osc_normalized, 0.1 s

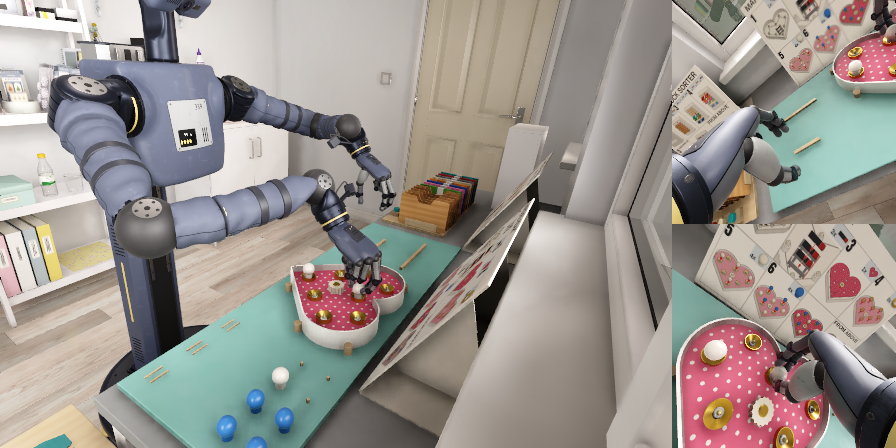R 607 -75 75, 2 0 -100, 99 -17 2, 16, tips 14 29 124, 24 59 126, 5 60 125, -10 43 56, -22 42 51. L 520 245 142, 0 0 -100, -99 16 0, 56, tips 15 -11 124, 24 -82 126, 6 -82 125, -10 -40 66, -22 -39 59. Base. Camera 804 -716 489, -35 85 -39, 92 40 6

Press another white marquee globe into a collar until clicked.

[0.003, 0.001, 0.016, 0.000, 0.000, 0.000, 0.97, -0.012, -0.082, 0.030, 0.008, 0.038, 0.015, 0.000, 0.034, 0.017, 0.000, 0.000, 0.000, 0.000, 0.000, 0.000, 0.000, 0.000, 0.000, 0.000, 0.000, 0.000, -0.16, 0.000, 0.000, 0.000, 0.000, 0.000, 0.000, 0.000, 0.000, 0.000, 0.000, 0.000, 0.000, 0.000, 0.000, 0.000, 0.000, 0.000, 0.000]
